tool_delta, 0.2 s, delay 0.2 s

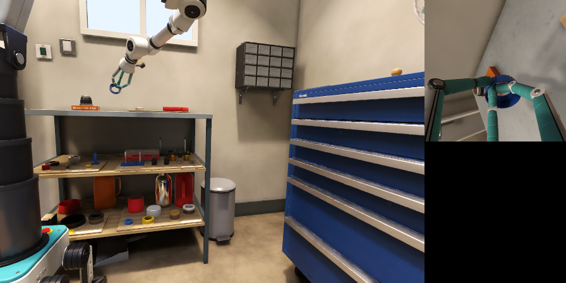R -525 -142 1211, -58 55 60, 9 78 -62, 4, tips 0 -13 197, -6 5 198, -3 -4 198. Base. Camera 849, 0 13 99, 100 -3 0

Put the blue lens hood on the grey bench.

R501496527532485497541t500525490i473476481m532487482
